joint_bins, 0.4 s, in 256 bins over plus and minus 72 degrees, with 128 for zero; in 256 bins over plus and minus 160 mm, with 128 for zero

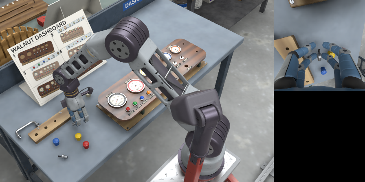R joints -18 39 101 6 48 -155, 773 182 52, -15 3 -99, -97 20 16, 17, tips 18 -16 147, 18 16 147, -18 13 149, -18 -15 149. Torso joints 441. Base. Camera 0 625 1184, 46 -48 -74, -72 -69 0

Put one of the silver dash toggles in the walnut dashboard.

146 123 129 146 152 153 34 128 128 128 128 128 128 128 128 128 128 128 128 128 128 128 128
